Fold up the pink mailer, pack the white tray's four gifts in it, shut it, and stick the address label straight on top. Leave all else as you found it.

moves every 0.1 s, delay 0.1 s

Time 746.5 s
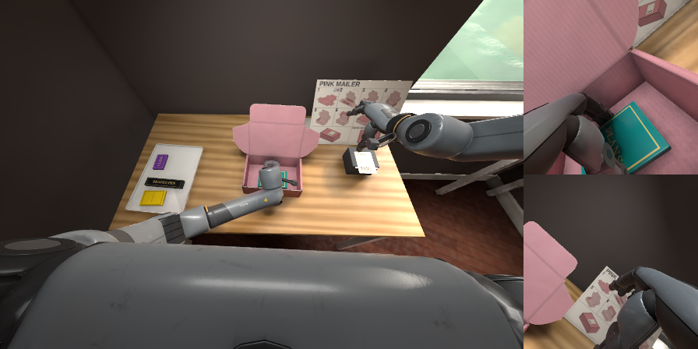C561 R569605343498595531493469595096t517487622i529605624m506607624r482607621e599501253 L510684344500600500493500400086t517506624i528403626m506404625r483404621e435620269 E503561

Li501505501r499502500
L500500500500500500500i501505501r499502500
Li501505501r499503500
Li501505501r499503500
Li501505501r499503500
Lt501483503i501505501m499505500r499503501
Lt500493502i501502501m500502500r500501500
Lt500501500i500499500m500499500r500499500
hold
Lt500501500i500498499m500498500r500498500
Lt500501500i500497499m500497500r500497500
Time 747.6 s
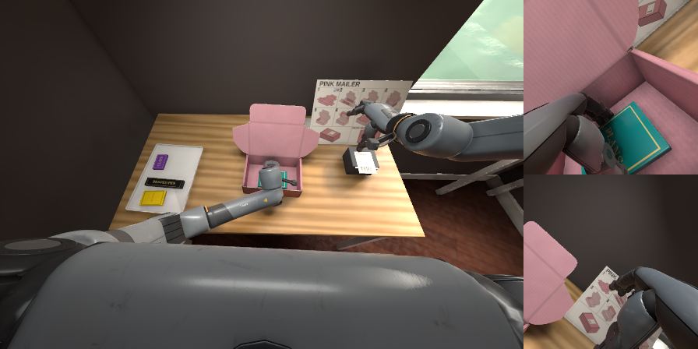C561 R569605343498595531493469595096t517487622i529605624m506607624r482607621e599501253 L510684344500600500493500400089t517508623i528402626m506403625r483403621e435620269 E503561

Lt500502499m500496500r500496500
Li500496499
Li500496499m500499500
Lm500498500r500498500
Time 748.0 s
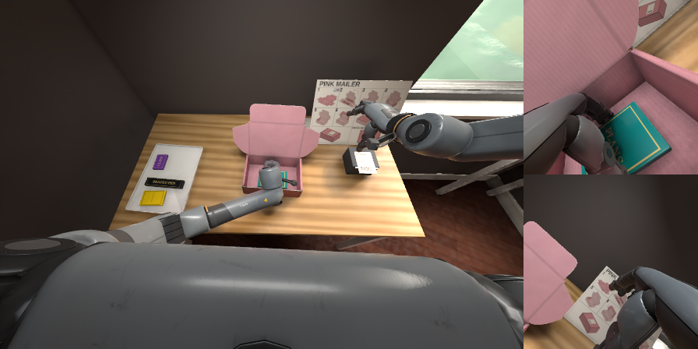C561 R569605343498595531493469595096t517487622i529605624m506607624r482607621e599501253 L510684344500600499493499400094t517510622i528400626m506399625r483399621e435620269 E503561

Lt500501500i500497499m500495500r500495500
hold
Li500497499
Lt500501500
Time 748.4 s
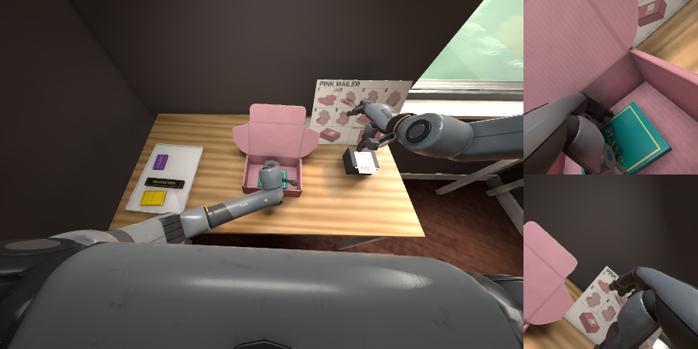C561 R569605343498595531493469595096t517487622i529605624m506607624r482607621e599501253 L510684344500600499493499400096t517510623i529398625m506395625r482395621e435620269 E503561

Lt500501500
hold
hold
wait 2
L500494500499500500500
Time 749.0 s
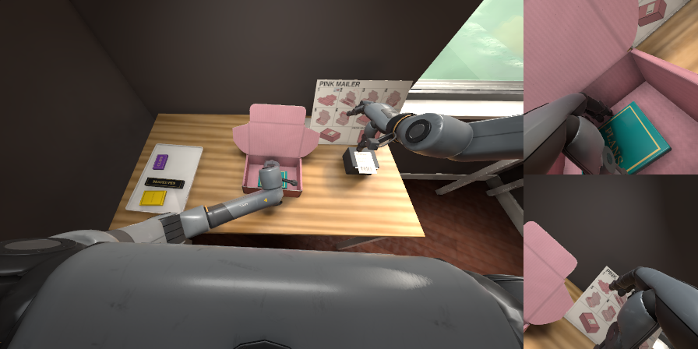C561 R569605343498595531493469595096t517487622i529605624m506607624r482607621e599501253 L510684344500600499493499400096t516512622i529395624m506394625r482394621e435620269 E503561

L500485499
L499472499
L499462499
L499469500
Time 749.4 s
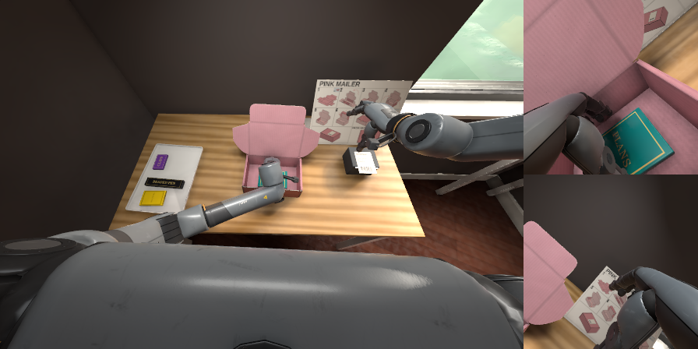C561 R569605343498595531493469595096t517487622i529605624m506607624r482607621e599501253 L510675344500600499493499400096t516512622i529395624m506394625r482394621e433620269 E503561

L500486500
hold
hold
hold
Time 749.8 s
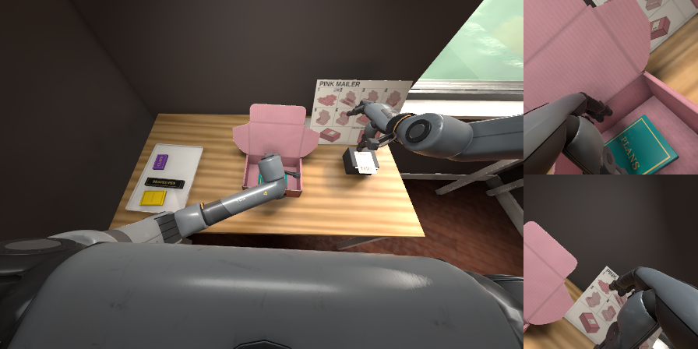C561 R569605343498595531493469595096t517487622i529605624m506607624r482607621e599501253 L510669344500600499493499400096t516512622i529395624m506394625r482394621e432619269 E503561

hold
L500478500t501501500i500499500e497497506
L497456500
L483448497500499500500
L467454494499497500500
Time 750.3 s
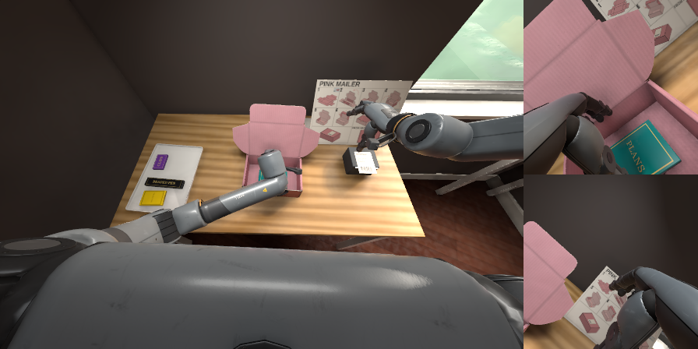C561 R569605343498595531493469595096t517487622i529605624m506607624r482607621e599501253 L510660344500600499493499400096t517513622i529395624m506394625r482394621e431618271 E503561

L452464493499497500500
L443476494500497501500e460495483
L438488495500497501500e456492478
L437498497499497501500e457489474
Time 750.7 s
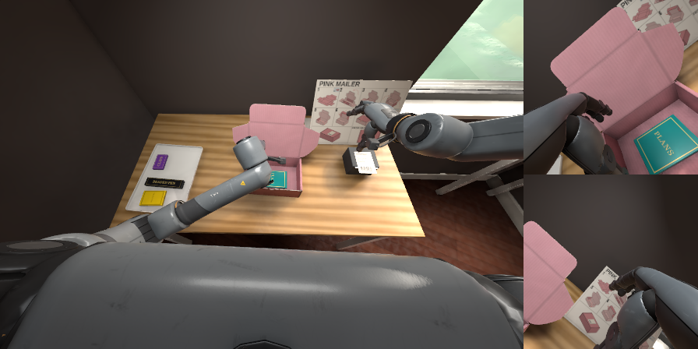C561 R569605343498595531493469595096t517487622i529605624m506607624r482607621e599501253 L492645341501600499497499400096t517513622i529395624m506394625r482394621e418617266 E503561

L436504500499497501500
L436508502
L438511503500498500500
L438514504500497500500
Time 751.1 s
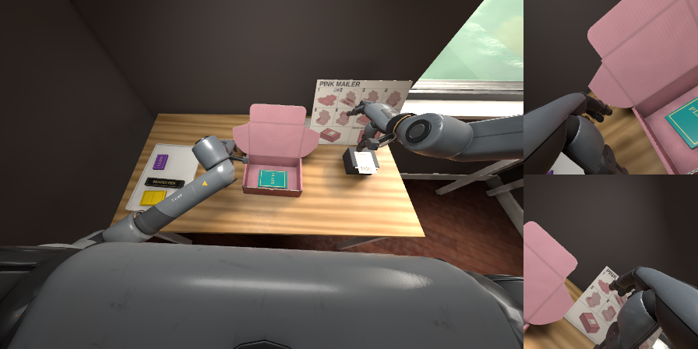C561 R569605343498595531493469595096t517487622i529605624m506607624r482607621e600501253 L465646341500600498500498400096t517513622i529395624m506394625r482394621e401612254 E503561

L438515506e473480477
L438516508500498501500e476479482
L439517510500497500500e481481486
L440517512e485483490
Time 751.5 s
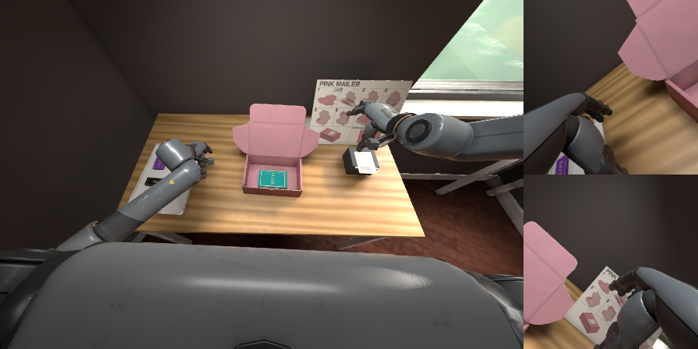C561 R569605343498595531493469595096t517487622i529605624m506607624r482607621e600501253 L441651343500600498503498400096t517513622i529395624m506394625r482394621e389603244 E503561

L441517513501498501500e487485495
L441516515501498501500
L441516517500498500500
L442514521500498500500
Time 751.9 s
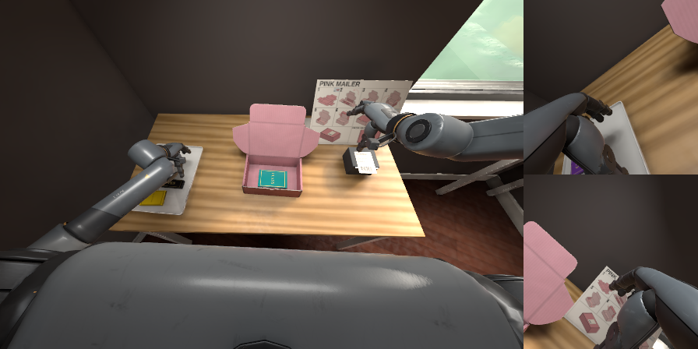C561 R569605343498595531493469595096t517487622i529605624m506607624r482607621e599501253 L412659349500600498506498400096t517513622i529395624m506394625r482394621e383596241 E503561

L443513523500497500500
L444511526
L445509529501498501500
L449507529501498501500
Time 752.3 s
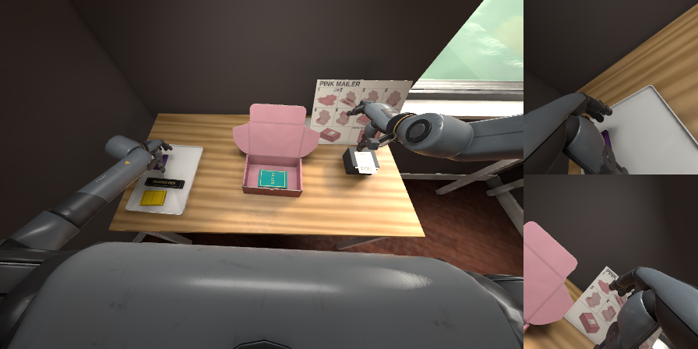C561 R569605343498595531493469595096t517487622i529605624m506607624r482607621e599501253 L388665359501600498509497400096t517513622i529395624m506394625r482394621e381593249 E503561

L469504518
L490501506
hold
hold
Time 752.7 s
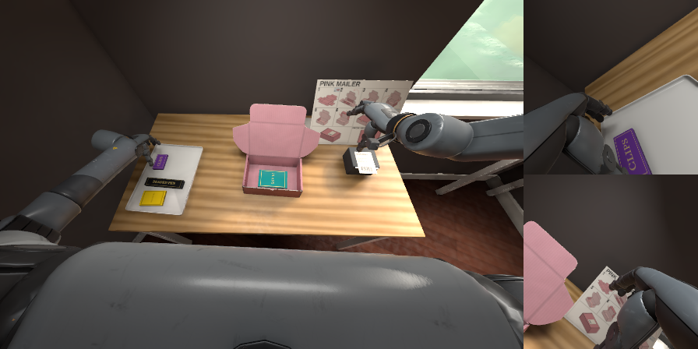C561 R569605343498595531493469595096t517487622i529605624m506607624r482607621e600501253 L373667367501600498511498401096t517513622i529395624m506394625r482394621e383591258 E503561

hold
hold
hold
hold
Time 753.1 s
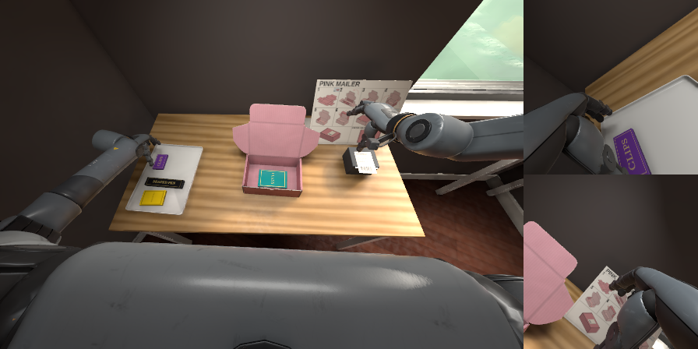C561 R569605343498595531493469595096t517487622i529605624m506607624r482607621e599501253 L373667367500600498511498401096t517513622i529395624m506394625r482394621e382592258 E503561

hold
hold
hold
hold
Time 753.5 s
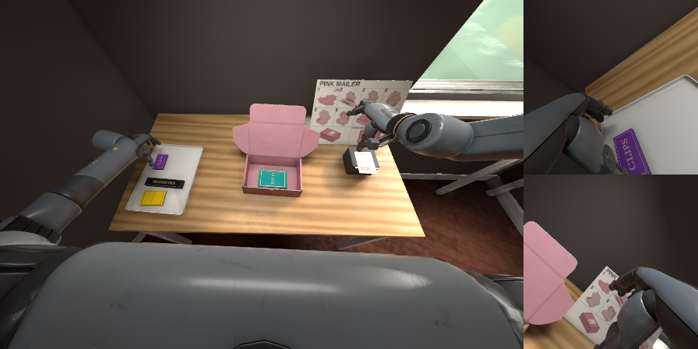C561 R569605343498595531493469595096t517487622i529605624m506607624r482607621e599501253 L373667367500600498511498401096t517513622i529395624m506394625r482394621e382592258 E503561

hold
hold
L498515500500506500500
L496530500500511500500
L496533501500510500500
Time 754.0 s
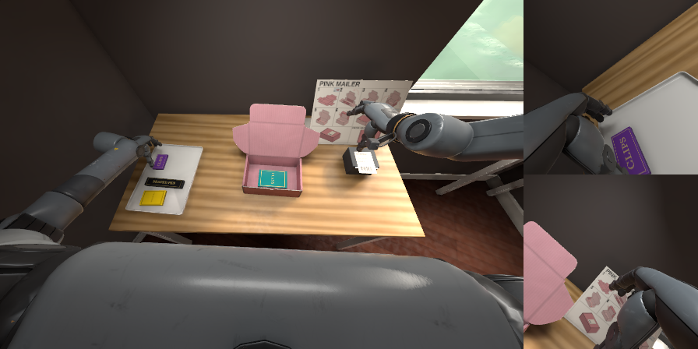C561 R569605343498595531493469595096t517487622i529605624m506607624r482607621e599501254 L373671367500600498505498400096t517513622i529395624m506394625r482394621e383592259 E503561

L498527501500506500500
L499522500500503500500
L500518499
L500511499
